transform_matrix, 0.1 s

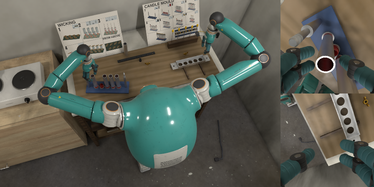R 329 -400 1123, 1 1 -100, 94 -34 1, 35, tips 0 -27 146, 12 26 147, -12 25 147. L 401 302 1017, -3 1 -100, 68 -73 -3, 34, tips 0 26 145, 12 -26 146, -12 -26 147. Base. Camera -417 200 2193, 46 -11 -88, -27 -96 -2
right matrix: 0.342 0.940 0.015 0.329 0.940 -0.342 0.005 -0.400 0.010 0.012 -1.000 1.123; gripper: 0.035; thumb: 0.000 -0.027 0.146; index: 0.012 0.026 0.147; middle: -0.012 0.025 0.147
left matrix: 0.735 0.678 -0.032 0.401 0.678 -0.735 0.013 0.302 -0.015 -0.031 -0.999 1.017; gripper: 0.034; thumb: 0.000 0.026 0.145; index: 0.012 -0.026 0.146; middle: -0.012 -0.026 0.147
base: 0.000 0.000 0.000

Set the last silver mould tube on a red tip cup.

right matrix: 0.342 0.940 0.015 0.328 0.940 -0.342 0.006 -0.400 0.010 0.012 -1.000 1.123; thumb: 0.000 -0.027 0.145; middle: -0.012 0.025 0.146
left matrix: 0.743 0.668 -0.031 0.403 0.669 -0.743 0.013 0.300 -0.015 -0.031 -0.999 1.049; thumb: 0.000 0.025 0.145
